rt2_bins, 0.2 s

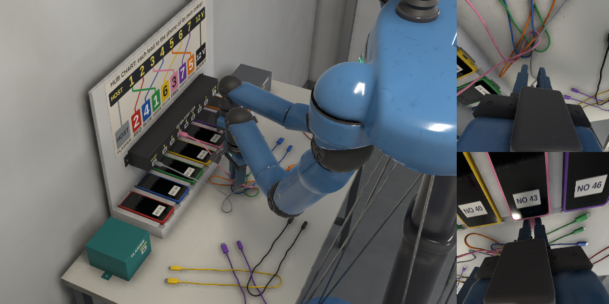R 555 -289 834, 0 0 -100, 0 -100 0, 11. L 445 -119 862, 0 0 -100, -83 56 0, 22. Base. Camera -89 1055 2106, 33 -68 -66, -90 -44 1

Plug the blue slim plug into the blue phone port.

0 128 128 128 128 128 128 254 131 133 112 128 128 131 195 128 128 128
